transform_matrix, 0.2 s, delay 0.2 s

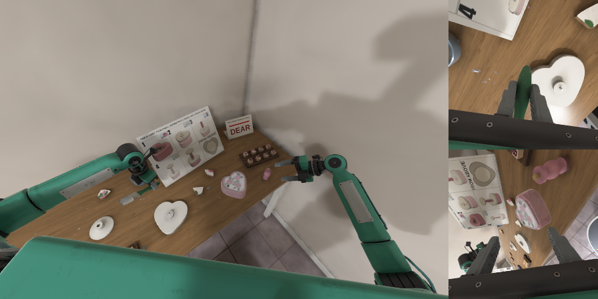R 568 -195 179, 14 82 -56, -29 -51 -81, 75. L 453 377 137, -1 -6 -100, -45 -89 6, 21. Base. Camera 133 10 780, 67 8 -74, 12 -99 0
right matrix: 0.946 -0.294 0.136 0.568 -0.275 -0.508 0.816 -0.195 -0.171 -0.809 -0.562 0.179; gripper: 0.075
left matrix: 0.891 -0.454 -0.009 0.453 -0.453 -0.889 -0.063 0.377 0.021 0.060 -0.998 0.137; gripper: 0.021
base: 0.000 0.000 0.000

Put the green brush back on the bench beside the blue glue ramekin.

right matrix: 0.946 -0.294 0.136 0.568 -0.275 -0.507 0.817 -0.195 -0.172 -0.810 -0.561 0.179
left matrix: 0.979 -0.198 0.056 0.459 -0.199 -0.980 0.022 0.431 0.051 -0.032 -0.998 0.136; gripper: 0.000
